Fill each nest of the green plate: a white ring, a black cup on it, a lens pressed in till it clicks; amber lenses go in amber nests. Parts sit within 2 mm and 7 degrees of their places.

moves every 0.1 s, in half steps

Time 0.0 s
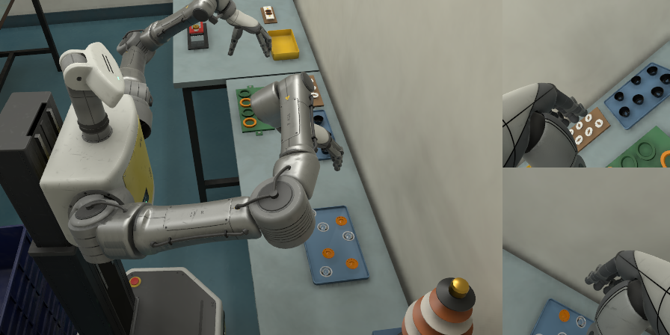C545 R532721475500600500600500501104t509490633i525612635m507613635r489613631e507666387 L491718601500600500400500499103t509510633i525388635m506387635r489387631e394718611

R496498498 L496498498
R496496498 L496494498
R498488499e501492503 L499486497e502488501
R499476497e501480503 L499476497e502476501
R497464496e501468503 L499464497e500466500
R497456496e501460503 L496456498e502458501
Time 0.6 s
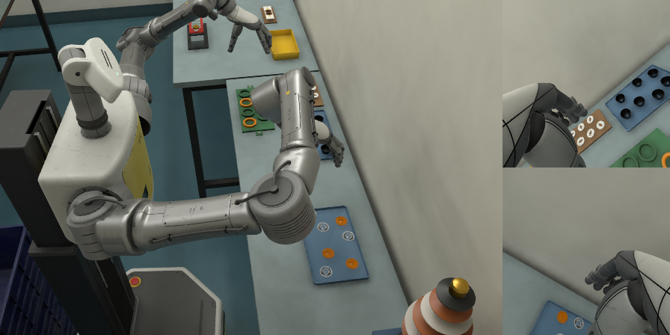C545 R532716475500600500600500501104t509490633i525612635m507613635r489613631e507662387 L491714601500600500400500499103t509510633i525388635m506387635r489387631e394713611

R496448498e501454503 L496446498e504452502
R498446499e501454503 L496444498e504450502
R498448499e501454503 L498446499e504450502
R497454496e501456503 L499452497e502454501
R497454496e501456503 L497454496e500454500
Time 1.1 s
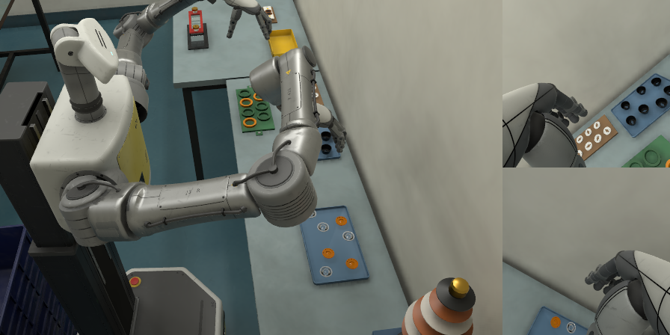C545 R532703475500600500600500501104t509490633i525612635m507613635r489613631e507650387 L491700601500600500400500499103t509510633i525388635m506387635r489387631e395701611

R497454496e501458503 L497454496e500454500
R498454499e501458503 L496452498e502454501
R498456499e501460503 L496456498e502456501
R496458498e501462503 L496460498e500460500
R497460496e501464503 L499460497e502462501
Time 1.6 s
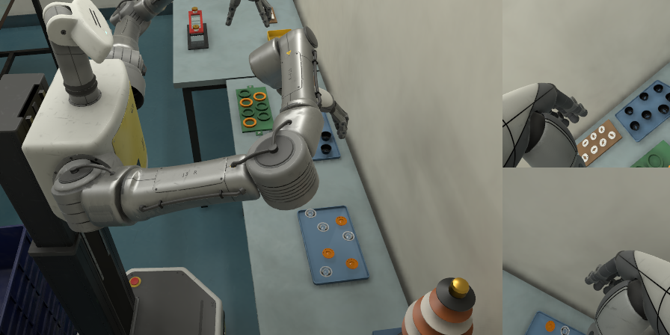C545 R532692475500600500600500501104t509490633i525612635m507613635r489613631e507639387 L491689601500600500400500499103t509510633i525388635m506387635r489387631e395690611

R497460496e501464503 L499460497e502460501
R499462497e501466503 L497460496e502462501
R498462499e503466504 L496460498e502464501
R496460498e503464504 L496460498e502462501
R496460498e501462503 L496458498e500458500
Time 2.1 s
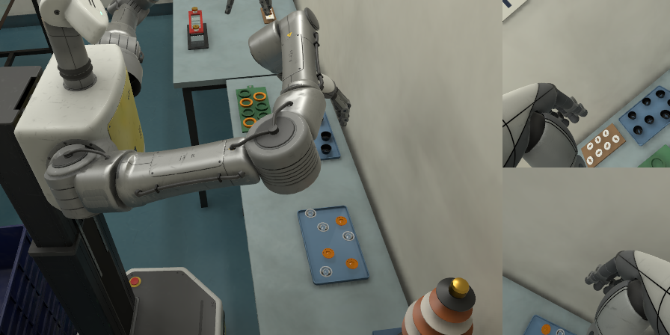C545 R532682475500600500600500501104t509490633i525612635m507613635r489613631e507629387 L491679601500600500400500499103t509510633i525388635m506387635r489387631e395680611

R497462496e501464503 L497460496e500460500
R497460496e501462503 L497458496e502460501
R497458496e501462503 L497458496e502460501
R496460498e501464503 L496458498e502460501
R498462499e503466504 L498462499e500462500
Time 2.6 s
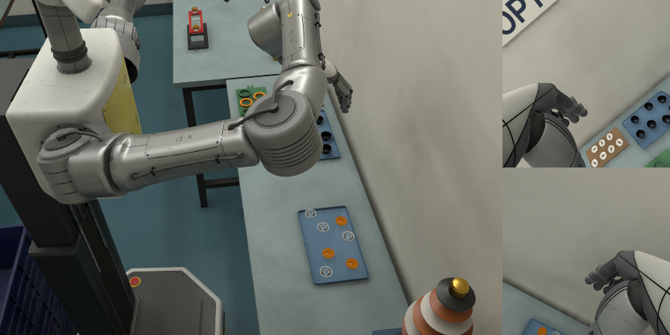C545 R532672475500600500600500501104t509490633i525612635m507613635r489613631e507619387 L491669601500600500400500499103t509510633i525388635m506387635r489387631e395670611

R498470499e504468505 L498470499e498466499
R497480496e504478502 L497480496e498476499
hold
hold
hold
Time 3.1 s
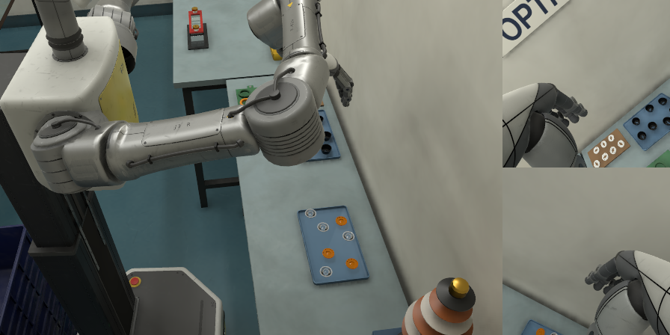C545 R532669475500600500600500501104t509490633i525612635m507613635r489613631e507614387 L491665601500600500400500499103t509510633i525388635m506387635r489387631e394665611

hold
hold
B500502498
B498510486
R498498499 L498498499 B496524469
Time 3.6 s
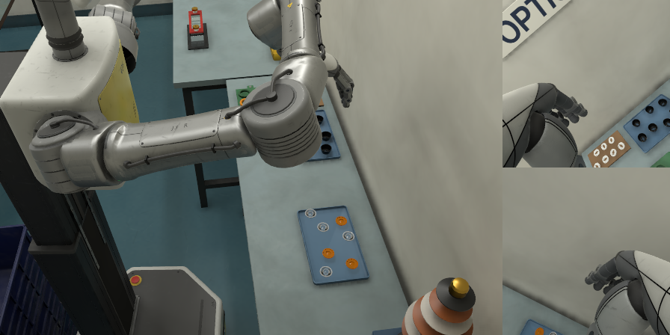C545 R532668473500600500600500498104t509490633i525612635m507613635r489613631e506614387 L494665600500600500400500502103t509510633i525388635m506387635r489387631e396665612

B494536453
B494541448
B494537452
B496526466
B498511485
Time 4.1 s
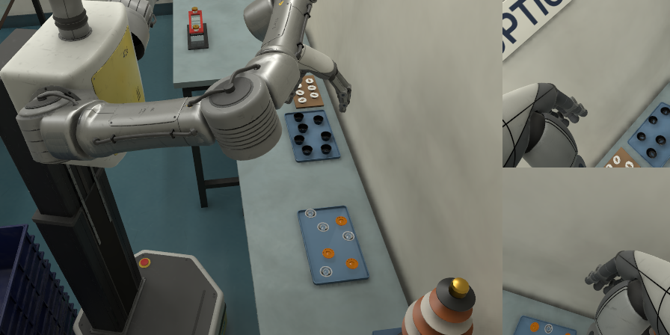C545 R531668472500600499599500483104t509490633i525612635m507613635r489613631e491614388 L513666603499600499401500517103t509510633i525388635m506387635r489387631e418665627

hold
hold
hold
hold
hold
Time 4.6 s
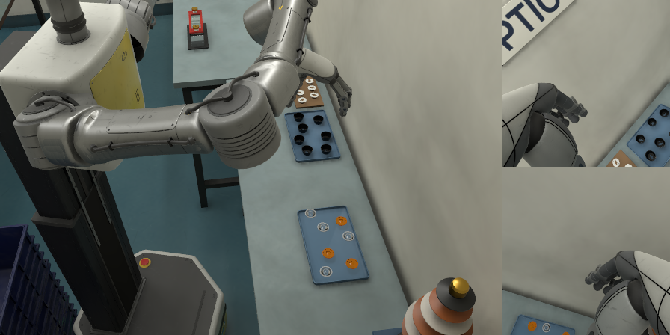C545 R531668469500600500599500483104t509490633i525612635m507613635r489613631e490614387 L512665601500600500401500517103t509510633i525388635m506387635r489387631e419665627

hold
hold
hold
hold
hold
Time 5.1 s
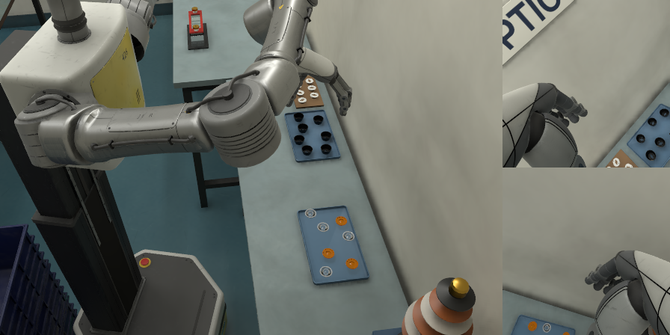C545 R531668469500600500599500483104t509490633i525612635m507613635r489613631e490614387 L512665601500600500401500517103t509510633i525388635m506387635r489387631e419665628

Li499500500m500502500
Li497500500m499521498r499511501
Li494500500m498547484r499545493
Li493500500m500559458r500564468
Lm501543454r501555444
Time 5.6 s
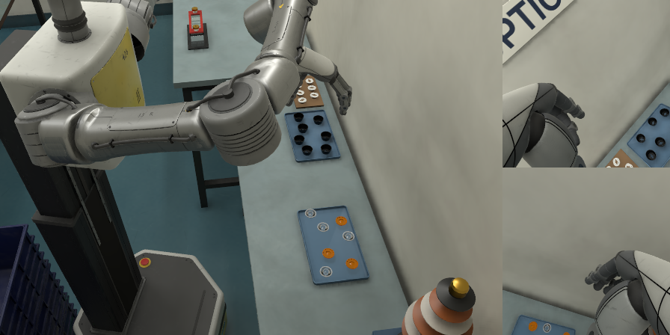C545 R531668470500600500599500483104t509490633i525612635m507613635r489613631e490614387 L512665601500600500401500517078t509510633i518387634m505444607r487444613e419665628

Li497500500m502518466r502526449
Lm501504486
Lm500501493
Lt501498501i500503501m500500495r500499497
R495498493 L498502499t501494501i500507501
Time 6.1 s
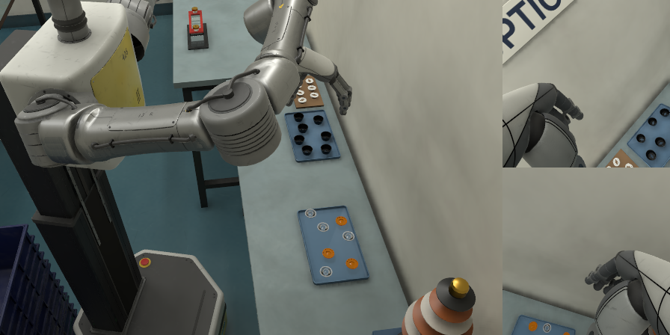C545 R531668470500600500599500483104t509490633i525612635m507613635r489613631e490614387 L512665601500600500401500517072t509509633i516389635m506453581r489457572e419665628

R490498485 L501510503t501491501i500510501
R482498470 L503526506500498500500t502490500i500510500
R476498455500498500500 L507540513t501493500i500510500
R467498439 L512556520498496499500i500510497
R460498424500498500500 L518572526499494497500t501498498i500511493
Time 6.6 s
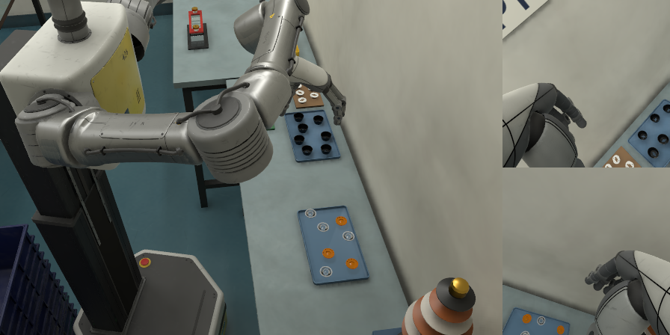C545 R525668459500600500599500484104t509490633i525612635m507613635r489613631e487614378 L515676605500600499401500514052t511498634i517408634m507453580r489456571e417669627

R453498411501496498500 L522588530499494497500t501494499i500510490
R450498400499494497500 L523598533499492497500t502491496i500510491
R445498395498494499500 L525602534499490497500t502490493i500505495
R443500394 L524604536499490497500t502490491i500504498
R445498395500494500500 L526604537499490497500t502490492i500503500
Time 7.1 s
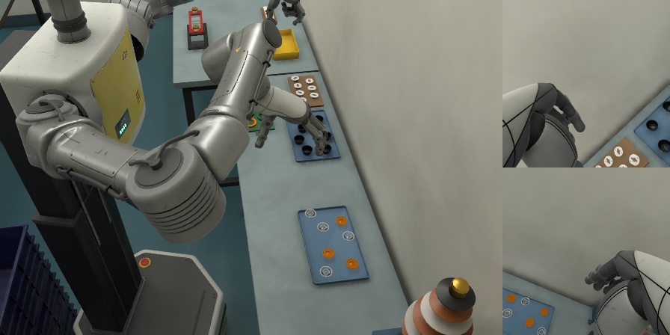C545 R512668434502600500599498489104t509490633i525612635m507613635r489613631e470614353 L522702614501600497400501507032t514484626i517419624m507453580r489456571e414681623

R446498394500494500500 L526604537499490497500t501493497i500502500
R446500394498494499500 L525604534498488495500t500489500i502513496m500500498r500500499
R443500394498494499500 L525604534498488495500t499504501i500501499m500501500r500501500
R445498395500494500500 L525606534500488496500t500502498i500499500m500500501
R445498395500494500500 L523606533499490497500t500502498m500500501r500500501
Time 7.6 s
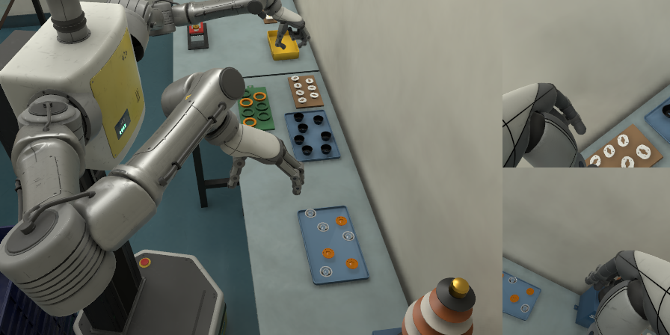C545 R499668407504600500600496495104t509490633i525612635m507613635r489613631e438616330 L529730623503600495400503497026t514480623i517423623m507453580r489457571e416694617

R445500395500494500500 L522608530499490497500t501498498
R445500395500494500500 L522606530499490497500t500496499i500504499
R448498399501496498500 L521602528500490496500t501482496i503517494m500500497r500500497
R449498404501496498500 L518596526500492496500t500498500i500499501m501500500r501500500
R455498414 L513584518499494497500i499494502m500500501
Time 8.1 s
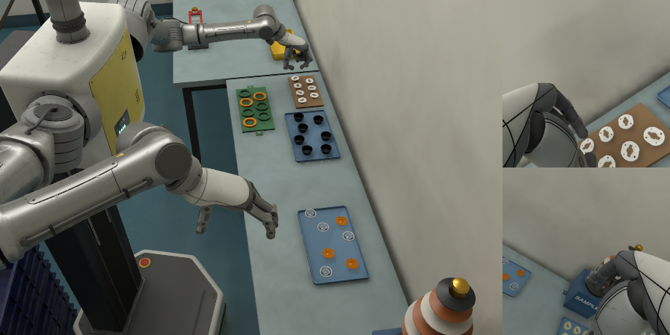C545 R485668381505600500600495500104t509490633i525612635m507613635r489613631e394613325 L535757631505600493401505490013t516471621i518429622m507453579r489457570e422705610

R461498424500498500500 L509568512501496498500r500500501
R470500438498498499500 L507550508501496498500
R473500449e440496518 L503534504
R480500462 L499516502t500501500
R487498475
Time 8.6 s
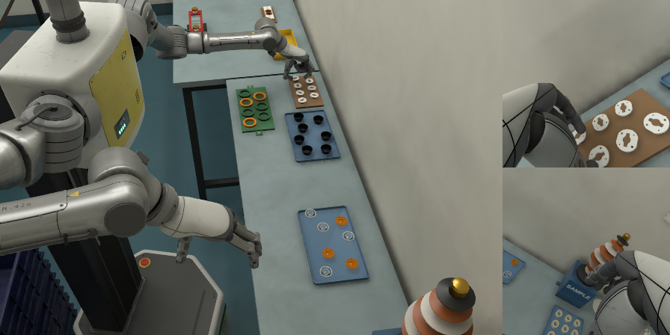C545 R479668368506600500600494501104t509490633i525612635m507613635r489613631e373610330 L536767632506600493401505488022t515476622i517422624m507453580r489456571e426709606

R491500486
hold
hold
hold
L498498499
R496500500
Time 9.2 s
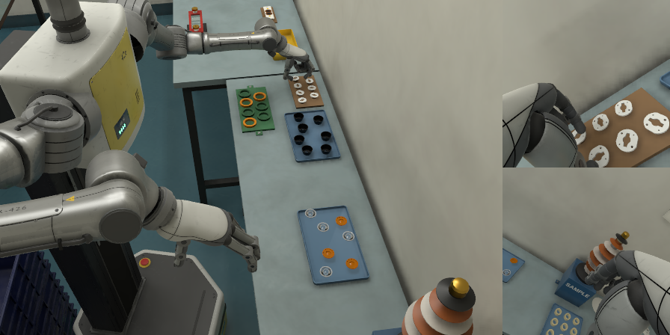C545 R478668367505600500600495501104t509490633i525612635m507613635r489613631e372610331 L536767632506600493401505488023t515477622i517422624m507453580r489456571e426710606

R494498499 L496496498
R494498499
L497496501
hold
hold
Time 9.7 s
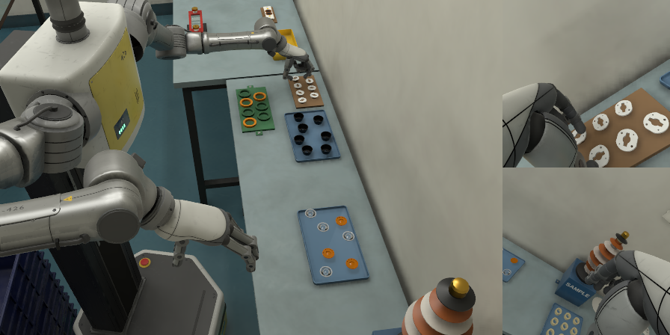C545 R478668367505600500600495501104t509490633i525612635m507613635r489613631e371610331 L536767632506600493401505488023t515477622i517422624m507453580r489456571e425710606

L498518499
L496538498
L496538498
L498524499
hold
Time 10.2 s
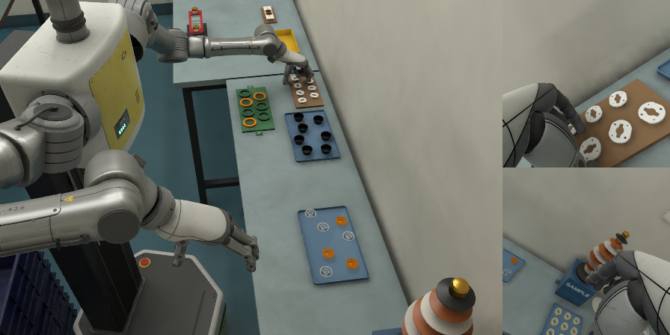C545 R478668367505600500600495501104t509490633i525612635m507613635r489613631e371610331 L536773632506600493401505488023t515477622i517422624m507453580r489456571e427712604

L498502499
hold
hold
Lt500496500i500504500
Lt501495500i501505500
Lt501495500i501505500
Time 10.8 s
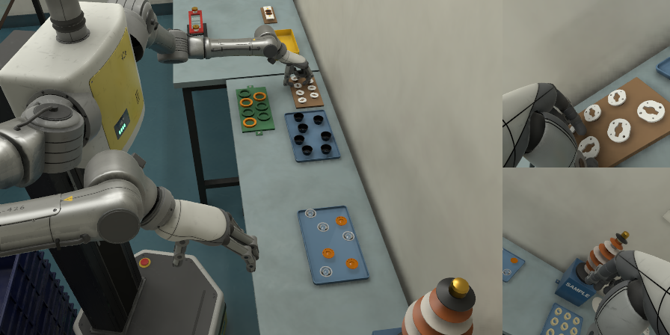C545 R478668367505600500600495501104t509490633i525612635m507613635r489613631e371610331 L536774632506600493401505488017t516473622i517426624m507453580r489456571e427712604

Lt501495500i501505500
Lt501495500i500505500
Lt501495500i500505500
Lt501495500i500505500
Lt500499500i500501500
Lt500497499i500503498m500500499
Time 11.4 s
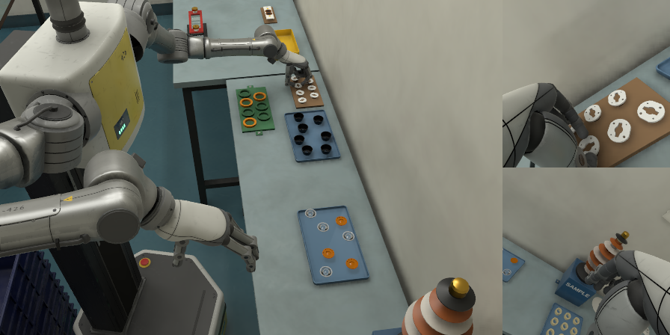C545 R478668367505600500600495501104t509490633i525612635m507613635r489613631e371610331 L536774632506600493401505488010t517468623i518430624m507453580r489456571e427712604

L497500501t500495498i501505497m500500496r500500497
L497496501
L497488501i501506498m500500496r500500497
L498476499m500500497r500500497
L498464499m500500497r500500497
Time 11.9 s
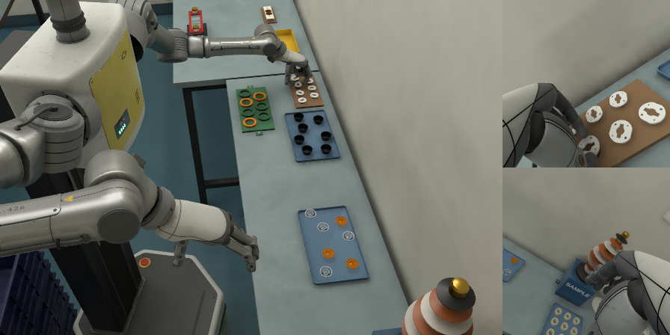C545 R478668367505600500600495501104t509490633i525612635m507613635r489613631e371610331 L536772632506600494401505488010t517468622i518430624m507453575r489456567e426711604

L493454492m500500497r500500497
L484446480500502500500m500500497r500499497
L468448462500504500500
L454458443500506500500m500499497r500499498
L442472427500506500500e433514489
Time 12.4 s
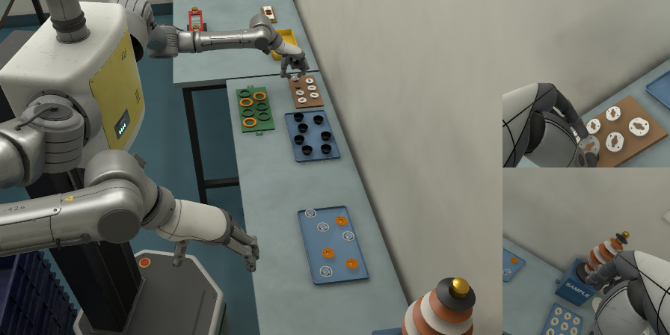C545 R478668367505600500600495501104t509490633i525612635m507613635r489613631e371610331 L530760625506600494401505490010t517468622i518430624m507453571r489455563e417709607

L436482420500506500500
L435490415497508501500
L433498414497510501500
L432506415497510501500
L435510419497508501500
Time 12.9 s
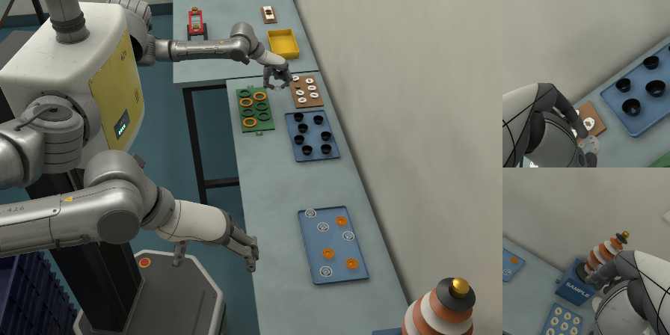C545 R478668367505600500600495501104t509490633i525612635m507613635r489613631e371610331 L514758604506600494400506497010t517468622i518430624m507452569r489455562e398713601

L442516426499506502500
L450522437500506500500
L462530452
L477534472
R499498502500498500500 L488532484497502501500
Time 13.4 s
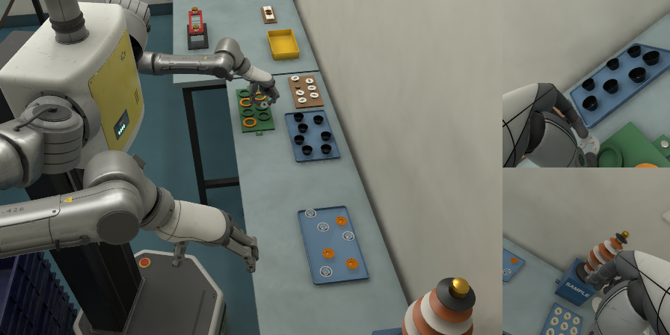C545 R478668366505600500600495501104t509490633i525612635m507613635r489613631e371610331 L502764589506600494400506500010t517468622i518430624m507452569r489455562e387718593

L494524494
L497516501
hold
hold
L498498499
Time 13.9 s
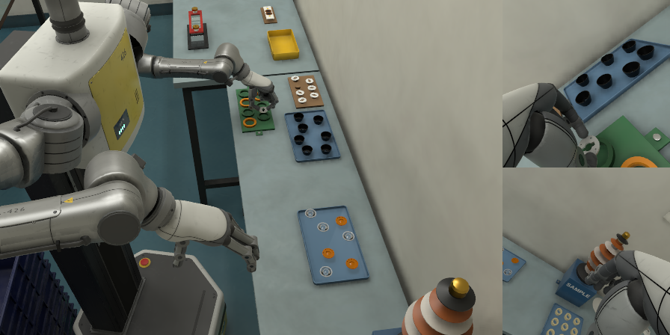C545 R478668367505600500600495501104t509490633i525612635m507613635r489613631e372610331 L502768589505600493400505501010t517468622i518430624m507452569r489455562e387718592

hold
L498508499
L499522502
L499528502
L499524502
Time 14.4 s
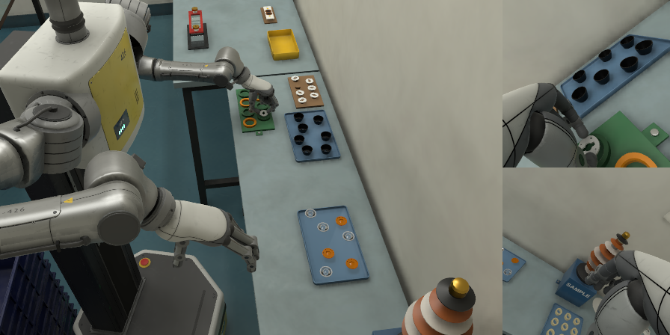C545 R478668367505600500600495501104t509490633i525612635m507613635r489613631e372610331 L502772589505600493400505501010t517468622i518430624m507452569r489455562e387719591

L499514502
hold
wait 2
Lt500497499i500503499
Lt500499500i500501500
Lt500501500i500499500
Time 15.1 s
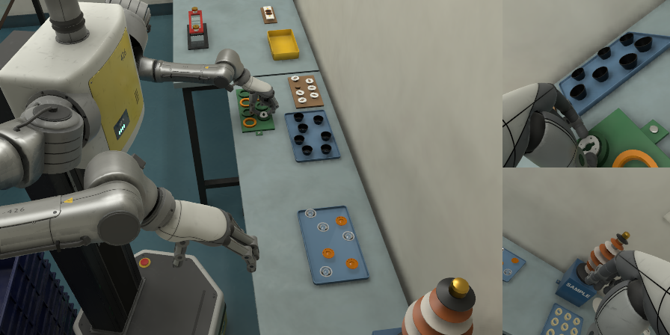C545 R478668367505600500600495501104t509490633i525612635m507613635r489613631e372610331 L502773589505600493400505501010t517468622i518430624m507452569r489455562e387720590

hold
Lt500502500i500498500
Lt499504500i499496500m500501504r500501503
Lt499507500i499493500m500500506r500501506
Lt499507500i499494500m500501508r500501506
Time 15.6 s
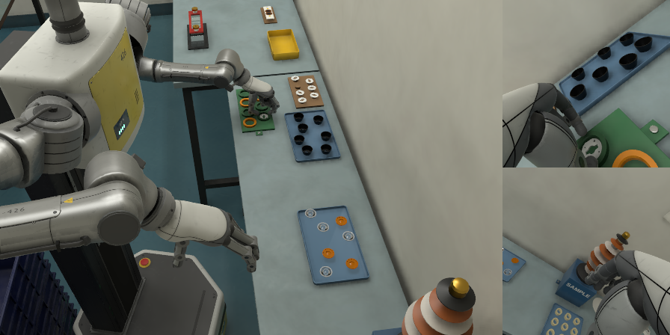C545 R478668367505600500600495501104t509490633i525612635m507613635r489613631e372610331 L502773589505600493400505501018t516474622i517425624m507453574r489456567e387720590

Lm500500506r500500505
Lm500500504r500500503
Lm500500502r500500502
hold
L498496499m500500501r500500501
L498488499
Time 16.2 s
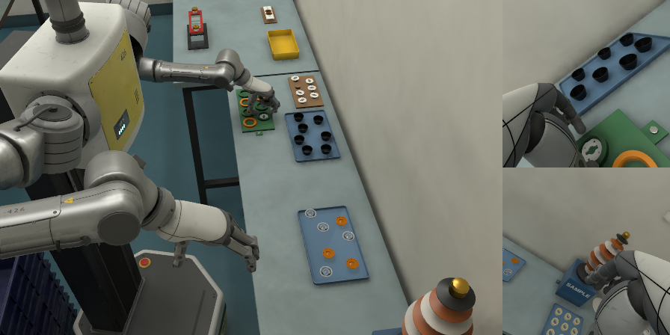C545 R478668367505600500600495501104t509490633i525612635m507613635r489613631e372610331 L502773589505600493400505501023t515477622i517422624m507453580r489456571e387720590

L499474502
L501460507500498500500
L507452520500494500500e508494511
L520448538500488500500e521494516
L532454558500484500500e535492524
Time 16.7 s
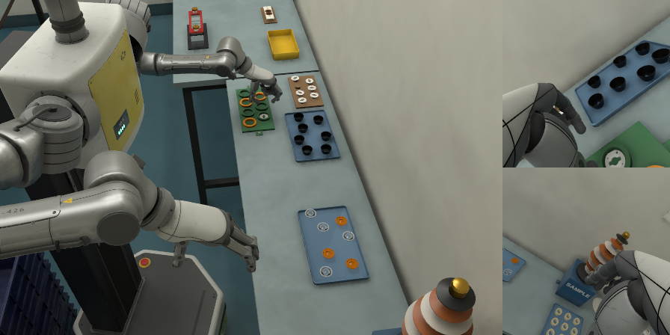C545 R478668366505600500600495501104t509490633i525612635m507613635r489613631e372610331 L505762594506600493400505495023t515477622i517422624m507453580r489456571e389718593

L544464578500480500500
L549476590500478500500
L552484594500476500500
L552492594500472500500
L552498594503472499500
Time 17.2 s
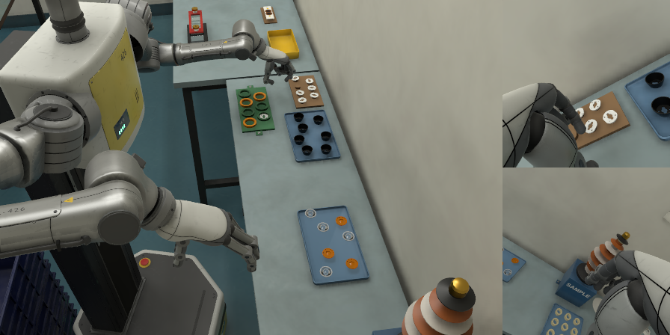C545 R478668367505600500600495501104t509490633i525612635m507613635r489613631e372610331 L519758617507600493404505474023t515477622i517422624m507453580r489456571e403716599

L551504596503472499500
L551508596503474499500
L548516587503478499500
L542524577503482499500
L533530561503484499500
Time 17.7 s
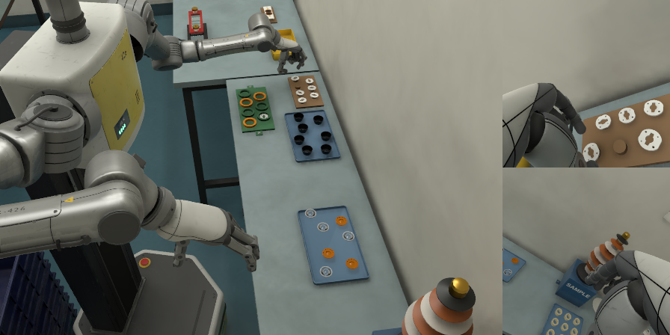C545 R478668367505600500600495501104t509490633i525612635m507613635r489613631e371610331 L531762640508600495410505456023t515477622i517422624m507453580r489456571e421716601

L521536541503488499500
L511536522
L502530508503498499500
L500518500
hold
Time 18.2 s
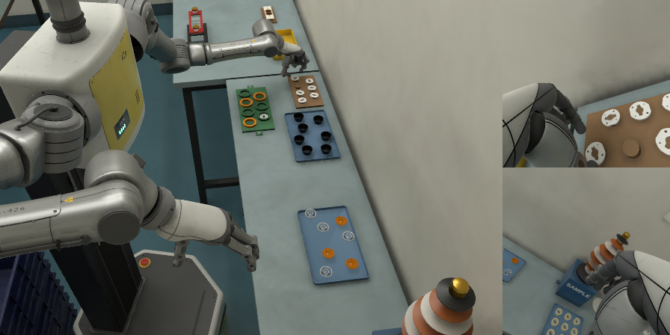C545 R478668367505600500600495501104t509490633i525612635m507613635r489613631e371610331 L534769644508600496412505452023t515477622i517422624m507453580r489456571e428717599

hold
hold
L497512501
L497524501
L497524501
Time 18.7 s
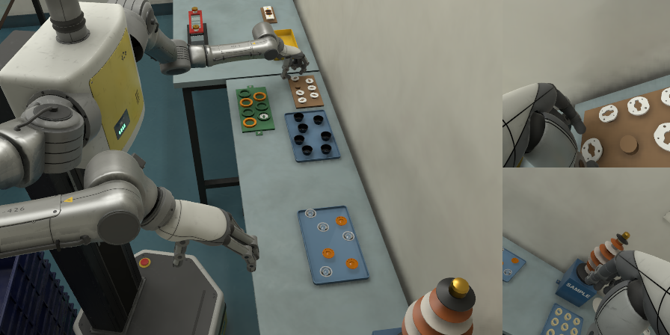C545 R478668367505600500600495501104t509490633i525612635m507613635r489613631e371610331 L534772644508600496412505452023t515477622i517422624m507453580r489456571e428718598

L498514499
L498506499
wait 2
Lt500498500i500502500
Lt501495500i501505500
Li501505500
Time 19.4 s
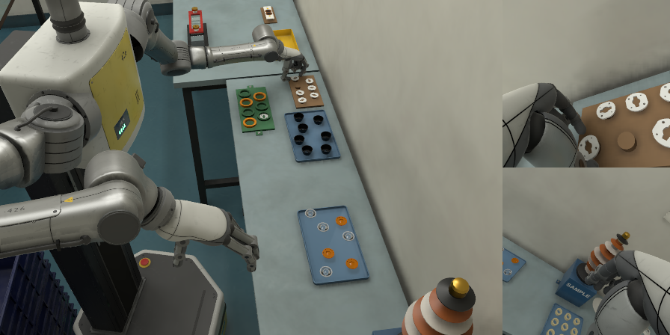C545 R478668367505600500600495501104t509490633i525612635m507613635r489613631e371610331 L534774644508600497412505452020t515475622i517424624m507453580r489456571e428719597

Lt501495500i501505500
Lt501495500i501505500
Lt501495500i500505500
Lt501495500i500505500
Lt500499499i500502499
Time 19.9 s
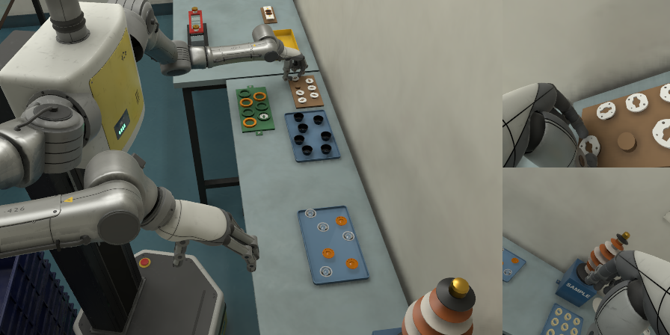C545 R478668367505600500600495501104t509490633i525612635m507613635r489613631e371610331 L534774644508600497412506452011t516469623i518430624m507453580r489456571e428718597

Lt500496499i501505498m500500498r500500498
Lt500496498i501505497m500500496r500500497
Lt501494499i501506498r500500497
L498492499m500500497r500500497
L498484499m500500497r500500497
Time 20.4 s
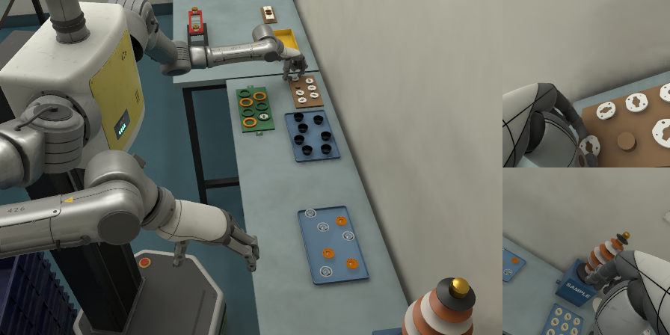C545 R478668367505600500600495501104t509490633i525612635m507613635r489613631e371610331 L534774644508600497412505452011t516469622i518430624m507453576r489456568e428718597

L498470499t500495499i500505498m500500497r500500497
L496460498t500497499i500504498m500500497r500499497
L488450489500504500500
L475446475500508500500
L461452454500512500500m500500501r500500501
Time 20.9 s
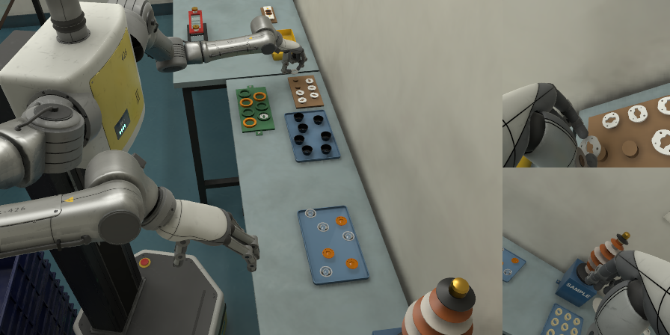C545 R478668367505600500600495501104t509490633i525612635m507613635r489613631e371610331 L532763642508600497411506454011t516470623i518431624m507453572r489455564e423716600

L448464436497516501500
L437476423497518501500t500496499
L433486418498520499500t500495499
L431496417498522499500i501505498m500500499r500499499
L431502417499524502500t500494498m500499498r500499498
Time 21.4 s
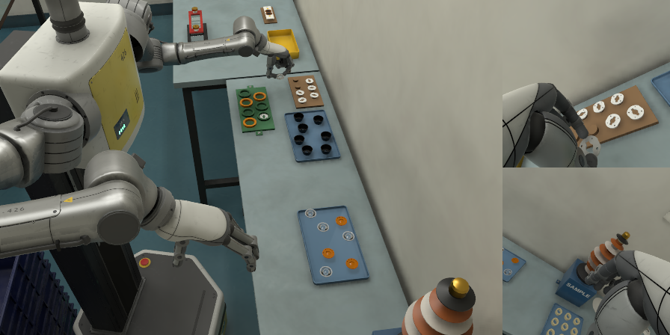C545 R478668367505600500600495501104t509490633i525612635m507613635r489613631e371610331 L516758623508600496405506469011t516469623i518431624m507453573r489455565e403717599

L435510419499522502500t500494498m500499497
L439518424497520501500t500494498r500500498
L448528436497516501500t500494498
L459536450497514501500
L474542468t500495499
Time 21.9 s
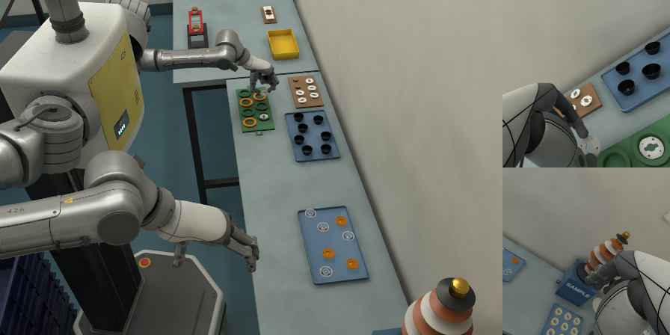C545 R478668367505600500600495501104t509490633i525612635m507613635r489613631e372610331 L502763605506600495401505485012t516469622i518431624m507452570r489455562e388717594

L485540485498506499500t500496499i500503499m500500501r500500501
L494532494t500496499m500501502r500500502
L496522498t500496499
Lt500496499m500501502
hold
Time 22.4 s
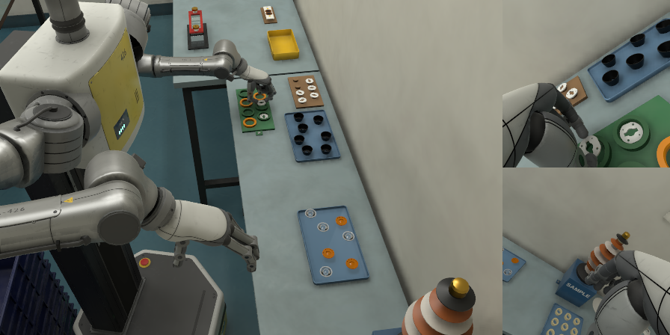C545 R478668367505600500600495501104t509490633i525612635m507613635r489613631e372610331 L501770603506600494401506487011t516469622i518430624m507453572r489455564e386718591

hold
L500506504
L499514506
L500516504
L499512502
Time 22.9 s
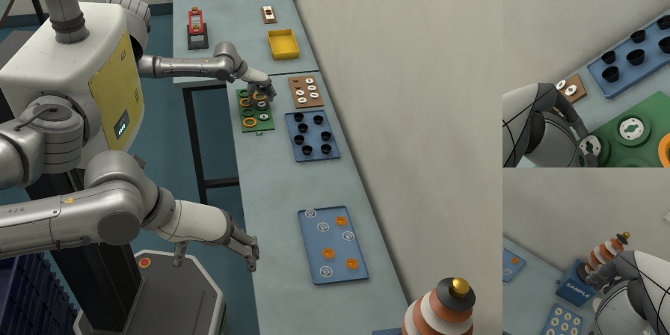C545 R478668367505600500600495501104t509490633i525612635m507613635r489613631e372610331 L501773604506600494401506487011t516469622i518430624m507453573r489455564e386719591

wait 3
Lt500498499i500502499
Lt500499500i500501500
Lt500501500i500499500
hold
Lt500502500i500498500
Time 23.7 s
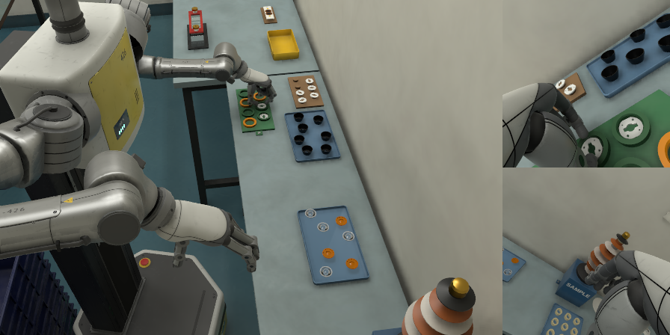C545 R478668367505600500600495501104t509490633i525612635m507613635r489613631e372610331 L501773604506600494401506487012t516470622i518430624m507453573r489455564e387719591

Lt499504500i499495500m500500503r500501503
Lt499507500i499492500m500500505r500502505
Lm500500505r500501505
Lm500500504r500501504
hold
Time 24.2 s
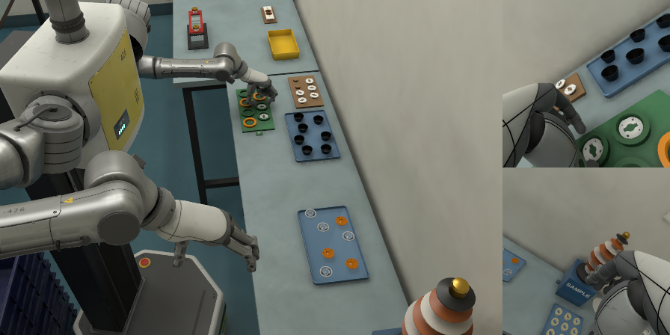C545 R478668367505600500600495501104t509490633i525612635m507613635r489613631e372610331 L501773604506600494401506487023t515477622i517422624m507453579r489457570e387719591

L498496499
L498488499m500500501r500500501
L499476502e502500501
L502462501500498500500e503498504
L514452503500492500500
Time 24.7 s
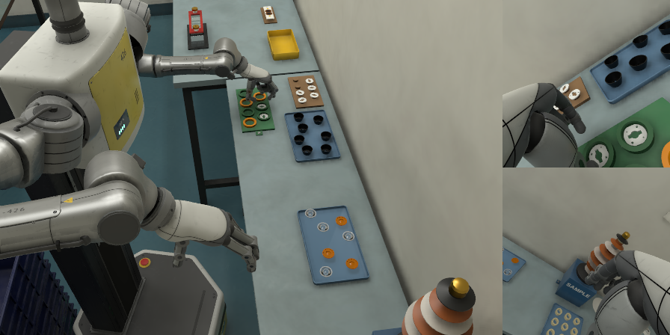C545 R478668367505600500600495501104t509490633i525612635m507613635r489613631e372610331 L501768604506600494401506486023t515477622i517421624m507453580r489457571e387719591

L534446505500488500500
L559450509500484500500
L582464513500478500500
L597482514500474500500
L602496514500472500500
